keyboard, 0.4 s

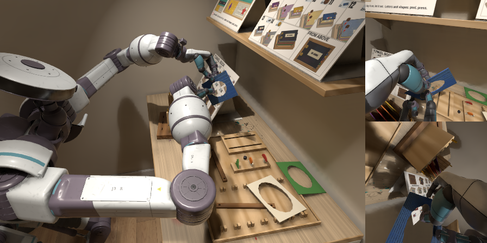R 99 509 1035, 80 16 58, -56 53 64, 15, tips 24 33 134, 26 81 136, 9 55 79. L 118 421 1012, 49 80 -35, -69 11 -72, 0, tips 21 -46 153, 30 -66 154, 6 -66 154. Base. Camera 746, -3 54 84, 100 5 0

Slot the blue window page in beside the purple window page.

R> x2 thumb 1 -4 2 index -1 5 2 L> thumb 1 -2 -1 index -1 2 -1 middle 1 1 0
